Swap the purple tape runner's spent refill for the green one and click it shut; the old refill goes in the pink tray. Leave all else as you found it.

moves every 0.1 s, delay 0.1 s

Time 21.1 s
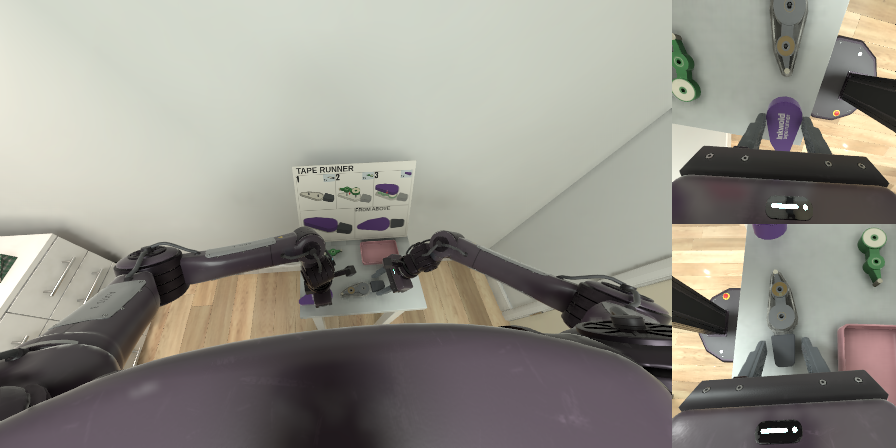C557 R533690310450586491481500598050e608593266 L482683299500600500519500402051e411595282 E494557

R488491497503500485500 L486499496
R487497497503500483500
R486500497503500483500
R486499497503499483500
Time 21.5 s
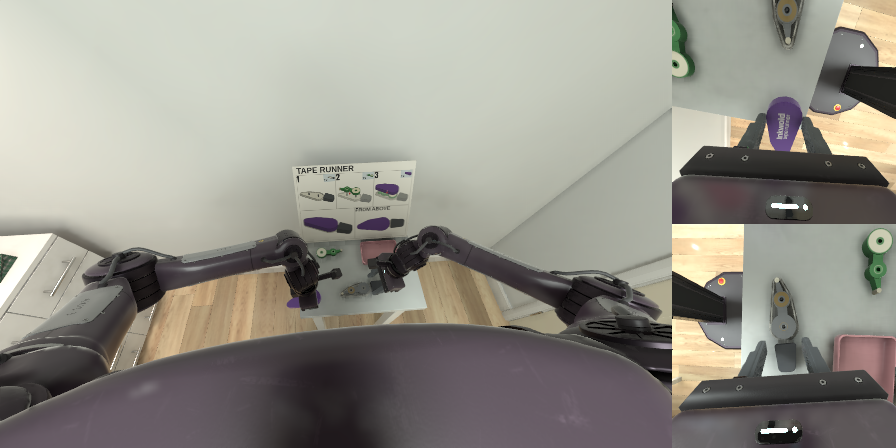C557 R528687309467594493482500598050e605595269 L478683298500600500519500402051e408594281 E494557

R486499496503499483500
R487499496504500483500
R490499497503500487500
R493499498502500491500
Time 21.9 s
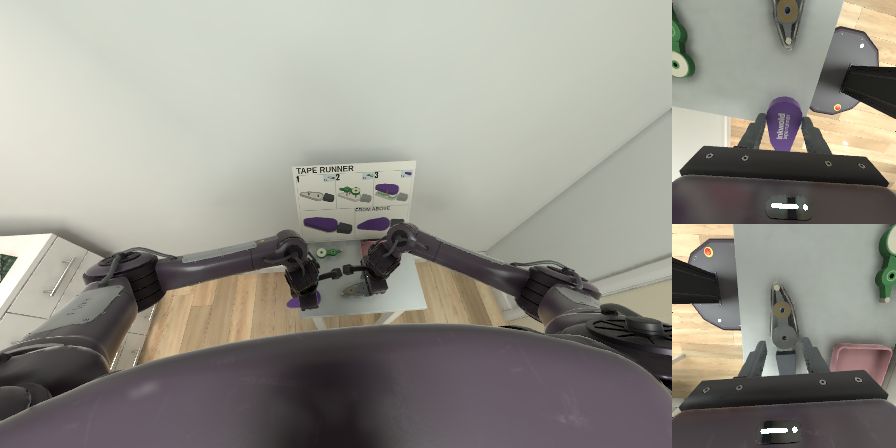C557 R523687308492600498481500598050e594601276 L478683297500600500519500402051e408594280 E494557

R497499499
hold
R500500499
hold
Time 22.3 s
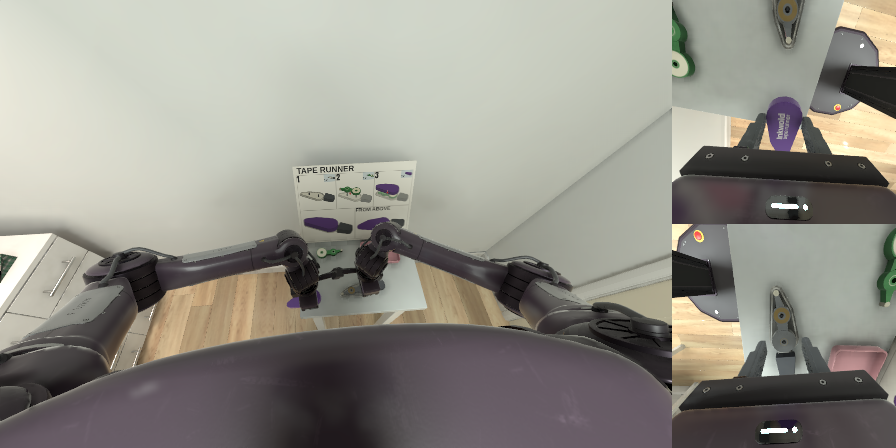C557 R521687308500600500481500598050e589603279 L478683297500600500519500402051e408594280 E494557

hold
hold
R500504499
R500510499
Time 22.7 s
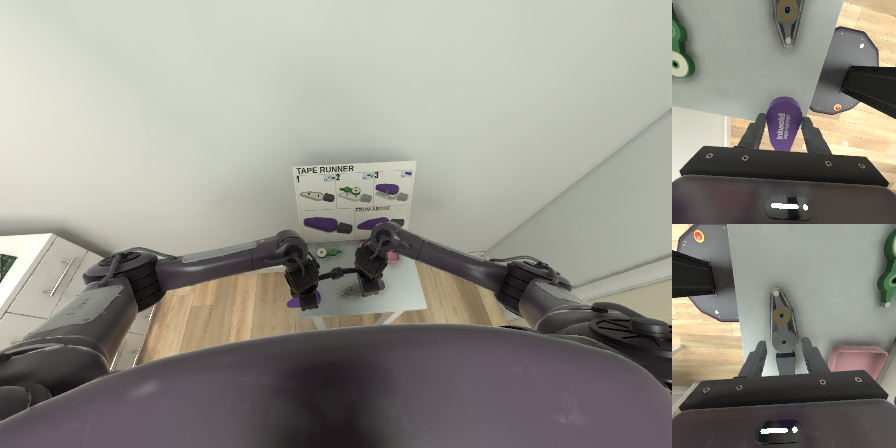C557 R521688308500600500481500598050e589603279 L478683297500600500519500402051e408594280 E494557

R501513499
R501512499
R500509499
R499507500
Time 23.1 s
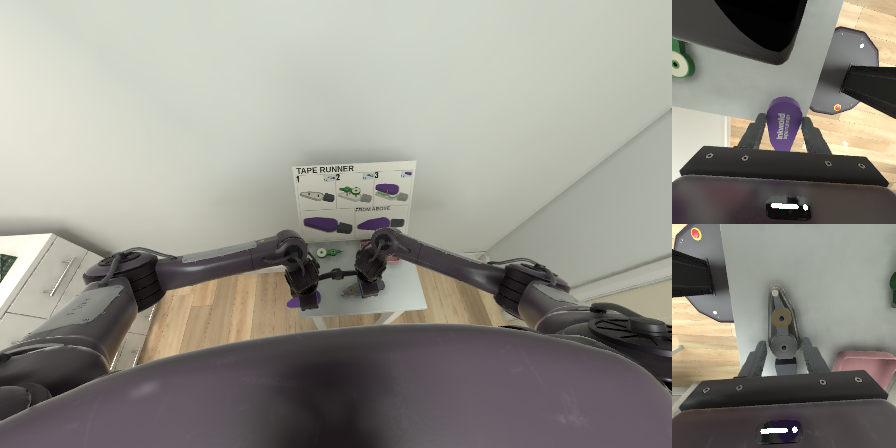C557 R521693308500600500481500598050e588604278 L478683297500600500519500402051e408594280 E494557

hold
R500501499
hold
R500499499500500500480
R500499499
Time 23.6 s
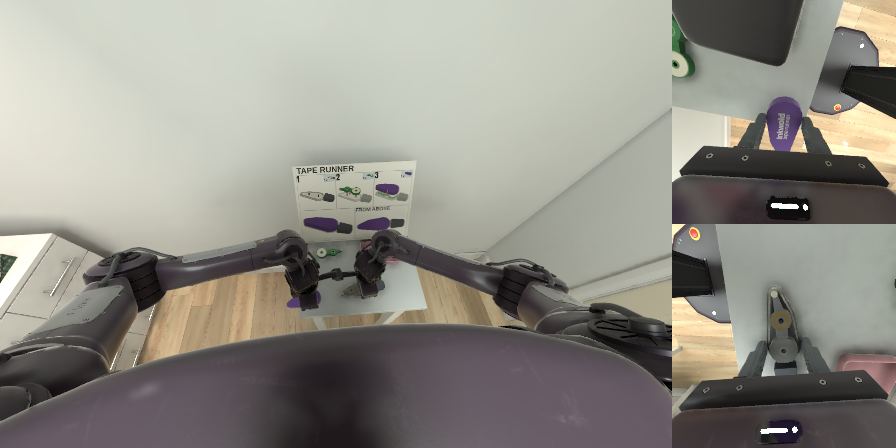C557 R521694308500600500481500598050e588604278 L478683297500600500519500402051e408594280 E494557

hold
hold
hold
hold
hold
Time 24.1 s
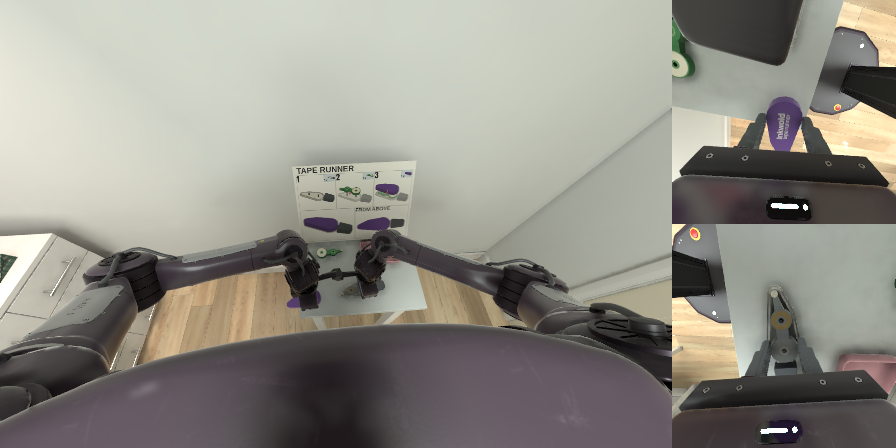C557 R521694308500600500481500598037e588604278 L478683297500600500519500402051e408594280 E494557

R500499499500500499492
hold
hold
hold
R500493499
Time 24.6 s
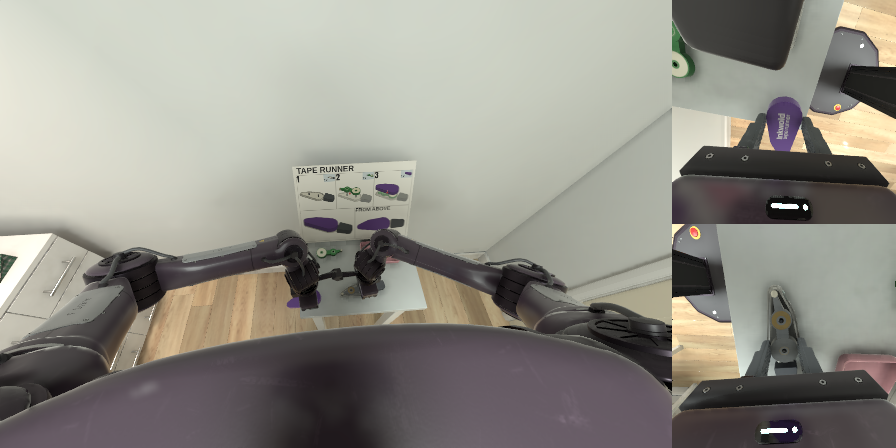C557 R521694308500600500481500598037e587605278 L478683297500600500519500402051e408594280 E494557

R500486500
R502480503
R506478508e505489512
R516486522e508483516
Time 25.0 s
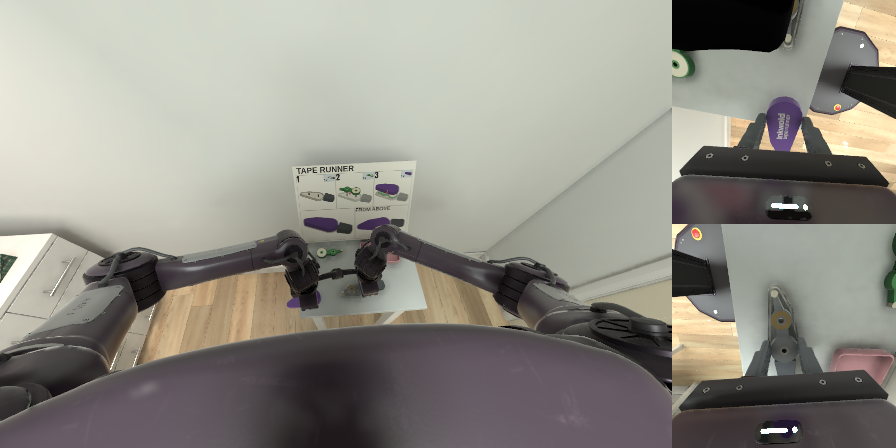C557 R521689309500600500481500598037e588604279 L478683297500600500519500402051e408594280 E494557

R526496537e508484514
R530501544e506487511
R531501545
R531501545
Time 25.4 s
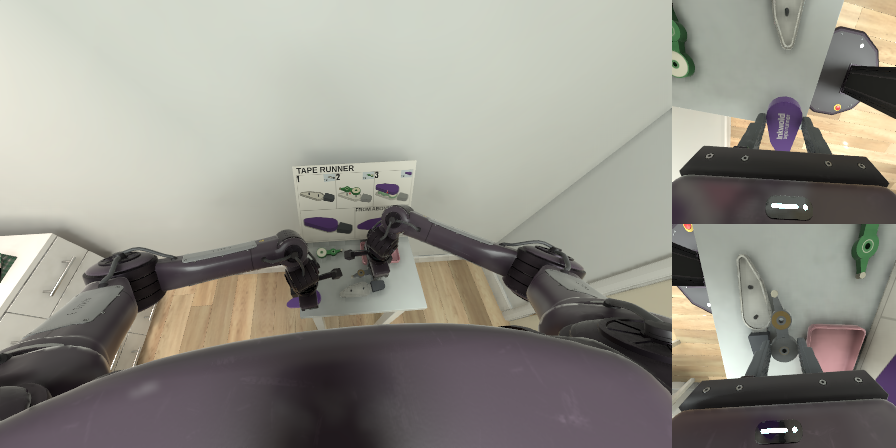C557 R533686325500600499481501598037e592596286 L478683297500600500519500402051e408594280 E494557

R529501543
R523500534
R515499523
R507499511
